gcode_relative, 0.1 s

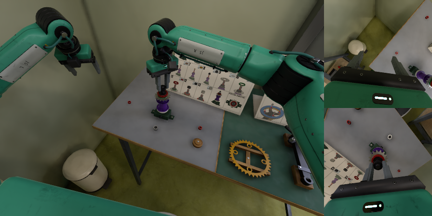R 599 112 182, -1 -1 -100, -65 76 0, 27. L 583 436 223, 32 12 -94, 35 -94 0, 86. Base. Camera 134 19 560, 67 14 -73, 20 -98 0

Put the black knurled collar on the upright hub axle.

T1 G91 G1 X-0.3 Y0.0 Z-1.9 A0.0 B0.0 C0.0 S0.3
